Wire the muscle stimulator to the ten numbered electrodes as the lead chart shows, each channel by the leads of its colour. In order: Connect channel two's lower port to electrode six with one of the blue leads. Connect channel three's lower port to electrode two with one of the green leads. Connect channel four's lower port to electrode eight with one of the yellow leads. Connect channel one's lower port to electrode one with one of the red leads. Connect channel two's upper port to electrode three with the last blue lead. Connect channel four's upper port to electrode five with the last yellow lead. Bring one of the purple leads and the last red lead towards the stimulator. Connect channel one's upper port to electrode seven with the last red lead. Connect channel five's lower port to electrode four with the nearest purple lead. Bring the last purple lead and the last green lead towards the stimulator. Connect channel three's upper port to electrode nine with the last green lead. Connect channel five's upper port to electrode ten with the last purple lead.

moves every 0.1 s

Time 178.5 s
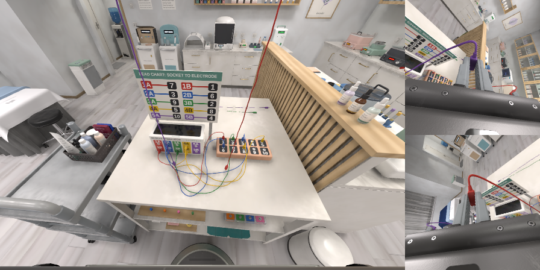C545 R538473338461534586573568506012e616480265 L463473338538534586573432495012e386479265 E500545

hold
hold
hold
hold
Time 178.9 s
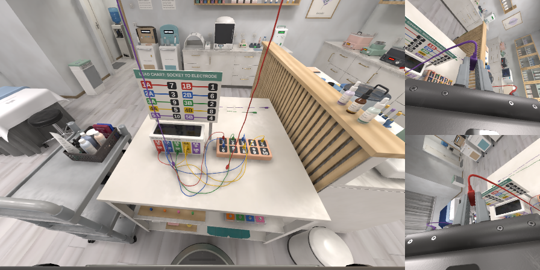C545 R538473338461534586573568506012e616480265 L463473338538534586573432495012e386479265 E500545

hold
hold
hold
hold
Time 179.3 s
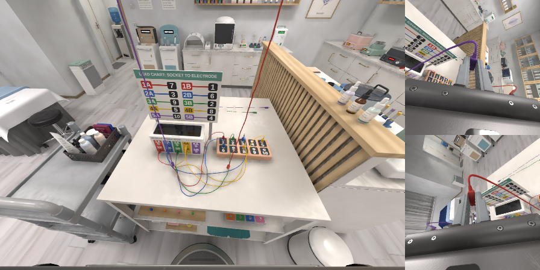C545 R538473338461534586573568506012e616480265 L463473338538534586573432495012e386479265 E500545

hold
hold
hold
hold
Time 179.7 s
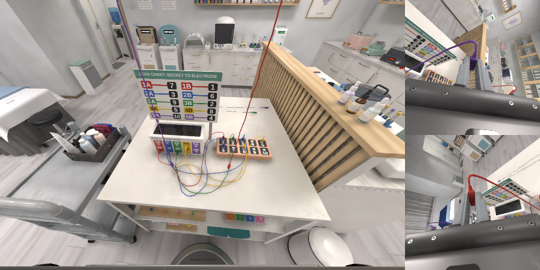C545 R538473338461534586573568506012e616480265 L463473338538534586573432495012e386479265 E500545

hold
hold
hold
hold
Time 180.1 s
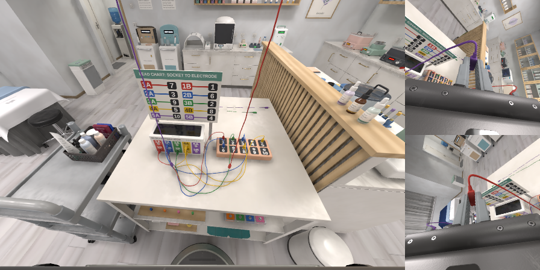C545 R538473338461534586573568506012e616480265 L463473338538534586573432495012e386479265 E500545

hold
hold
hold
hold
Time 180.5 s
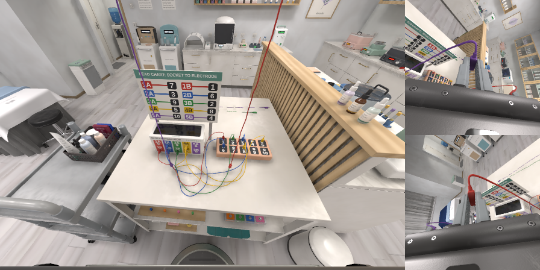C545 R538473338461534586573568506012e616480265 L463473338538534586573432495012e386479265 E500545

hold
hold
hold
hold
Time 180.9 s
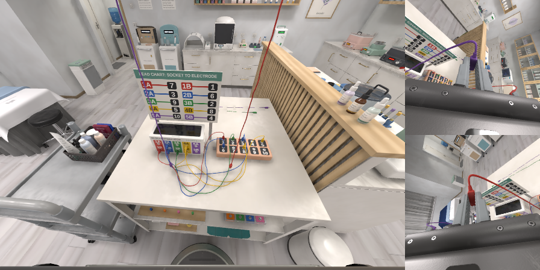C545 R538473338461534586573568506012e616480265 L463473338538534586573432495012e386479265 E500545

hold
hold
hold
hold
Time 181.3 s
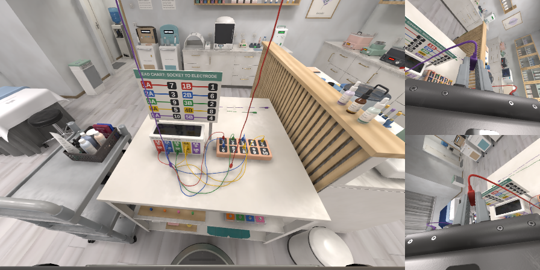C545 R538473338461534586573568506012e616480265 L463473338538534586573432495012e386479265 E500545

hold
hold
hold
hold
